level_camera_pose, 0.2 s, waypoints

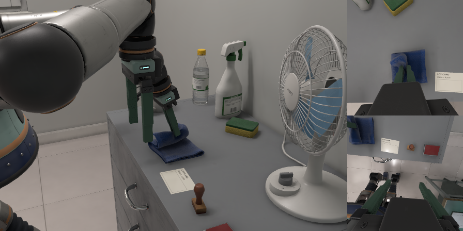R -68 289 604, -1 100 0, 39 0 -92, 80. L 1 451 910, 27 95 14, 44 0 -90, 8. Camera 513, 0 40 91, 100 1 0
R483572401499600500539500408080 L500613478527595514544500410008

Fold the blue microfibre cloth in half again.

L501615477527595514544501410007
